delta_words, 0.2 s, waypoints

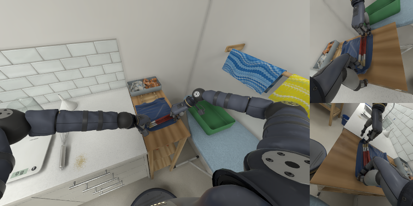R 137 586 421, 0 100 0, -100 0 -9, 0, tips 15 42 125, 17 52 126, 6 44 74, -10 40 66, -21 39 60. L -59 573 342, 0 100 0, -58 0 -81, 22, tips 15 -21 124, 15 -73 125, 6 -43 74, -10 -40 66, -21 -39 59. Base. Head -20 46. Camera 1511, 0 72 70, 100 0 0

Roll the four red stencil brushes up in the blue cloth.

R right 2 down 3 cw 1 open 1t500506498i501494498m501499499l500500500 L up 1 away 1 close 1t500500500i500500500m500500500r500500499l500500498 B500500501
